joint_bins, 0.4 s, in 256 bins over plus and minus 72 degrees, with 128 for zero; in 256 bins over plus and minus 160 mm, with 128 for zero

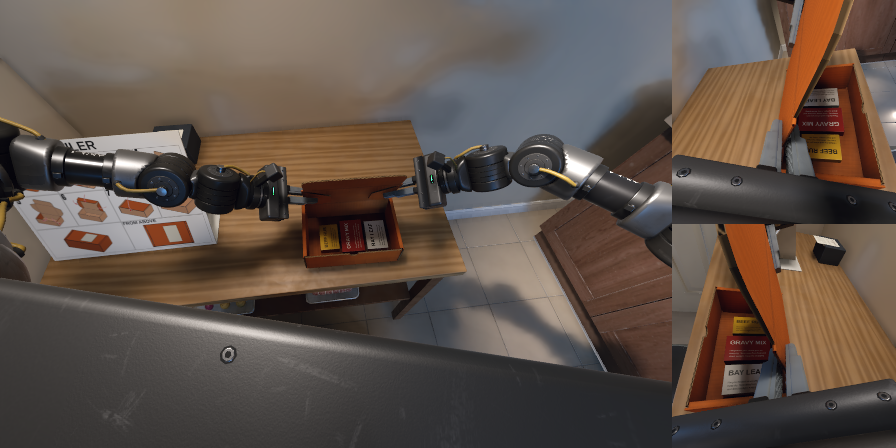R joints 64 39 -81 99 -38 11 27, 517 -57 960, 3 84 -55, 89 23 39, 6. L joints 73 53 -111 123 -3 -19 41, 475 121 958, 41 -74 -54, -90 -21 -39, 7. Torso joints 803. Base. Head 8 60. Camera 116 10 1482, 49 7 -87, 14 -99 0

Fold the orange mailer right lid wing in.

126 132 127 137 131 115 124 63 124 128 127 130 136 123 116 11 128 128 128 128 128 128
